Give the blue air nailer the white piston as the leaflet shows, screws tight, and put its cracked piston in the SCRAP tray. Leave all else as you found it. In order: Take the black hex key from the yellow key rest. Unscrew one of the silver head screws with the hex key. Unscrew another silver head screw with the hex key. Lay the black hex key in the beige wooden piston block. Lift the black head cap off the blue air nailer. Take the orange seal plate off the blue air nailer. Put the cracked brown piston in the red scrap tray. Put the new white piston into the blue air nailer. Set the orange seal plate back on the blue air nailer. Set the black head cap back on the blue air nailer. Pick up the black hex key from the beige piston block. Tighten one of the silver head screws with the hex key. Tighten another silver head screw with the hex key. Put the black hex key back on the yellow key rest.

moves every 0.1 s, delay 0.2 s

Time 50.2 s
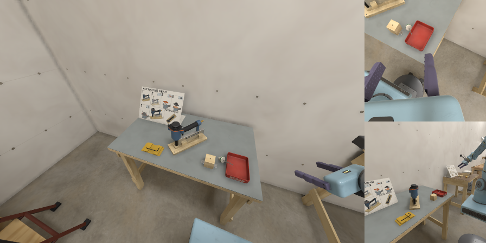C538 R607584305486561578595486528072e547517237

hold
R500501500
Re503495501
Re505490503
Re507485504
Re509483504
Re510481505
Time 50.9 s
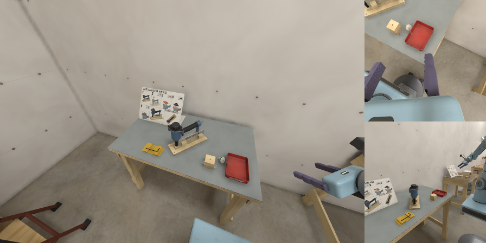C538 R607586305486561578595486528072e548517238

Re511481506
Re511482505
Re509484504
R499499500e507488504
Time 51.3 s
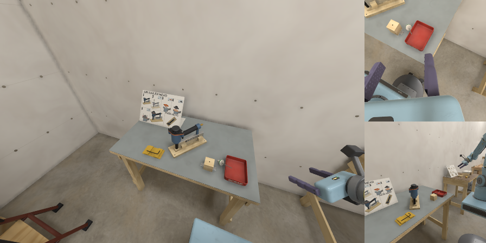C538 R607593305486560578595486527072e552517240

Re504492502
hold
hold
hold
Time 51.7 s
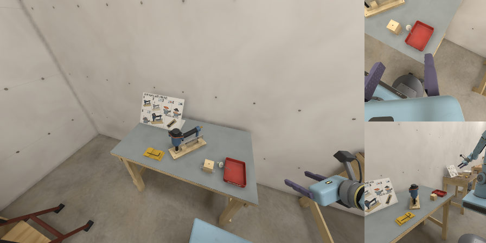C538 R607599305486561578595486527072e556517241

hold
B500500501
B500500508
B500500520
B500500535
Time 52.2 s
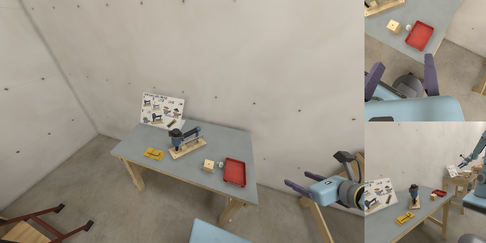C538 R607599305486561578595486527072e555517241

B500500549
B500500559
B500500567
B500500572
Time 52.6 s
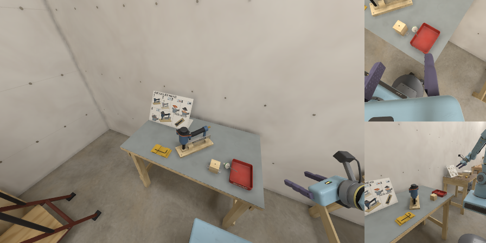C538 R607599305486561578595486527072e555517241

B500500572
B500500570
B500500566
B500500557
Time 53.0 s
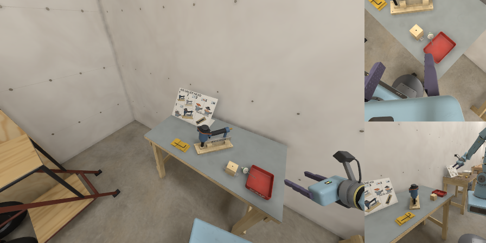C538 R607599305486561578595486527072e555517241

B500500546
B500500533
B500500518
hold
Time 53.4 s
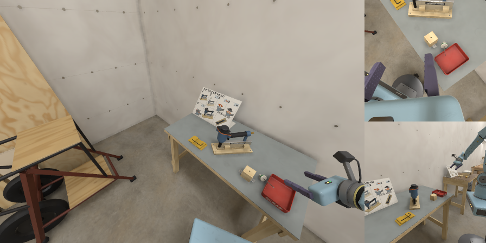C538 R607599305486561578595486527072e555517241

hold
hold
hold
hold
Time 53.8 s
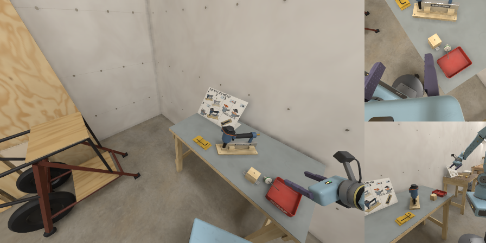C538 R607599305486561578595486527072e555517241

R495502508498500499460
R488505517496500497460
R481509526494500495460
R477514532492500494464
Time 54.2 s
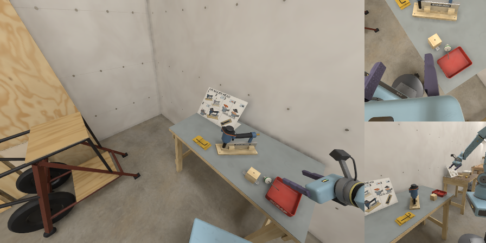C538 R606599308487562577595485528068e555517242

R475519537491500494500
R473523539492499494500
R472526539492498494500
R472527539492498495500
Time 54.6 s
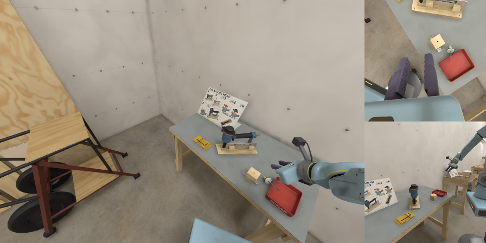C538 R596606322492571569593481530026e554517243

R473527539493498495500
R473528539493498495500
R473528539494497496500
R472528539494496496500
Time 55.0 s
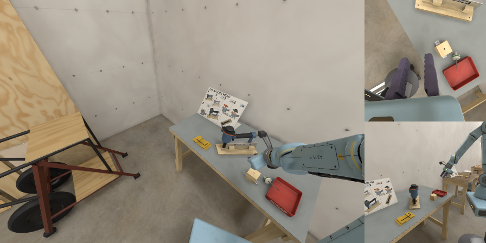C538 R584618339496579561591477535026e562518255

R474526537495496497500
R474524536497496498500
R475524536498496500500
R474526539498495501500
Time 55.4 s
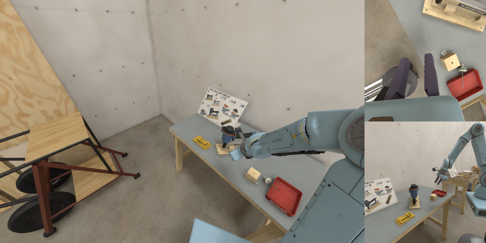C538 R572630356497584554588476542026e569523274

R472527541499493501500
R470527541501492502500
R471527540502492504500e522533541
R472526541503492506500
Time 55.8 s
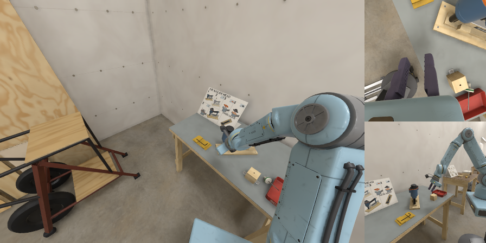C538 R560641372492585552584478550026e570532293

R468525541504491506500
R471525541504491507500
R473525540504492507500
R473523537505492507500
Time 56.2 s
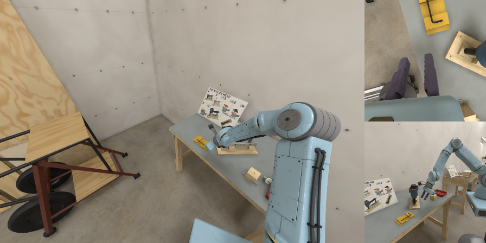C538 R546653390479582554579482559026e578548311

R479518530505493507500
R486513522503495505500
R492508513502497503500
R496503505
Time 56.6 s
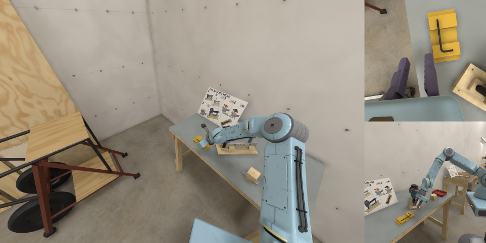C538 R536662404465576555574486566026e583566324

R501500501
hold
hold
R502503503
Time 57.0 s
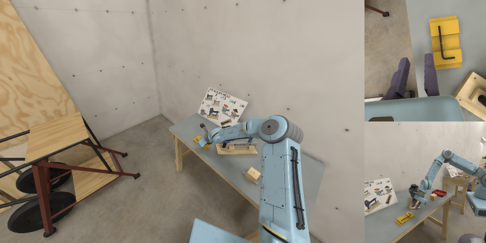C538 R534663406463575555573486567026e584570326

R503508508
R505514514500501500500
R507518519
R508521522500501500500
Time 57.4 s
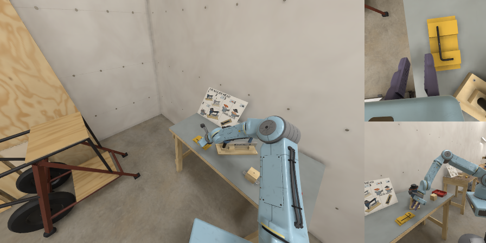C538 R535666409463575556573486567026e583571327

R508521523
R507517518
R506513514500501500500
R503508508
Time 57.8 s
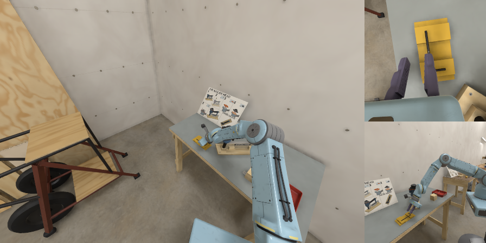C538 R539674418464575556574486566026e578579333

hold
hold
R500499500
hold
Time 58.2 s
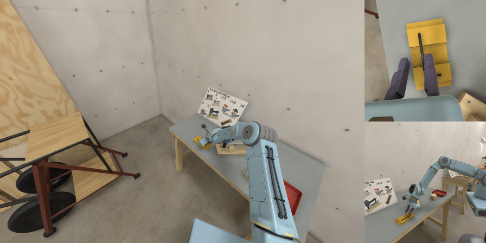C538 R540677421464575556574486565026e575583335

R500503500500500500489
R500511499500501500500
R500518499500502500500
R500519498
R500517499500501500500
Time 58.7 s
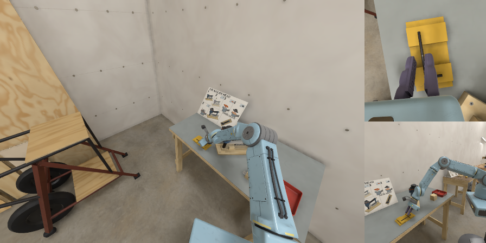C538 R540680421465575556575486565015e576585336

R499514499
R499511499
hold
hold
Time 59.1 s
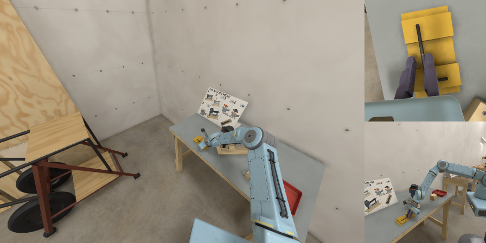C538 R540687420466575557576486564015e580592337

R500501500500500500485
R500501500
hold
hold
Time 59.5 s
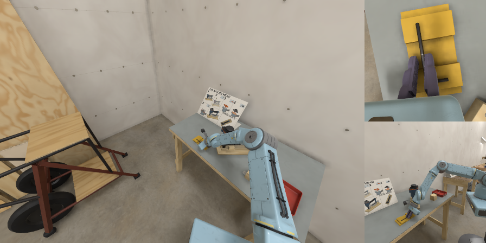C538 R540688420466575557576486563007e581594337

hold
hold
R500491500
R501481498500499499500
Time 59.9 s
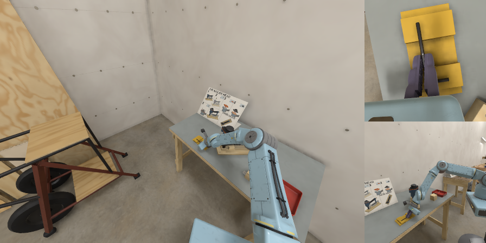C538 R540688420466575557576486563005e581594337

R505475489501496494500
R510476478502493488500
R517479466502488482500
R521483457502485477500
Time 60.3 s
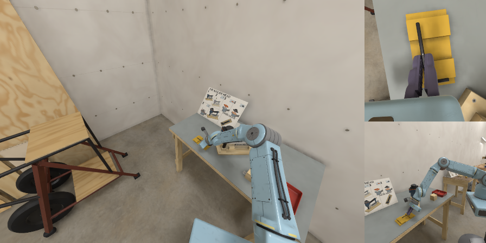C538 R541680417468576557573481566005e580586335

R523486453503484475500
R525486452503483474500
R527486454501483475500
R528487455500483475500
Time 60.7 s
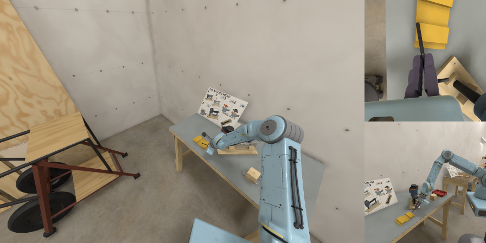C538 R551672396485582555541455579005e584566324

R531488456499482474500
R534489458498482474500
R536490459497482475500
R539491460495483475500
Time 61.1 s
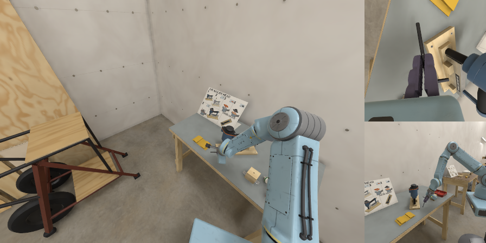C538 R563667380500585553505447585005e580555317

R540491461494483475500
R539490462493482476500
R540491462492482476500
R539491462491483476500e493488488
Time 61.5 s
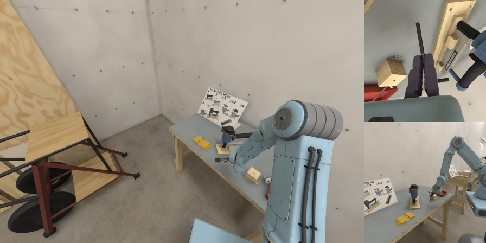C538 R581663360520585549460461583005e574543307

R536491464491485478500e495490489
R533492468491486481500e494493492
R526494475492489485500
R519496482494492489500
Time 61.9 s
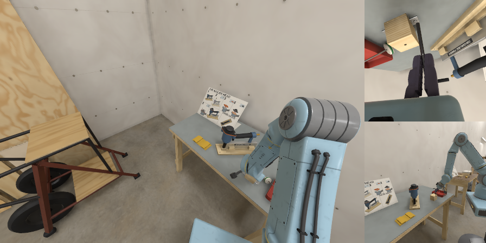C538 R595659347534582546435485575005e572539303

R510498490497496494500
R503499497
hold
hold
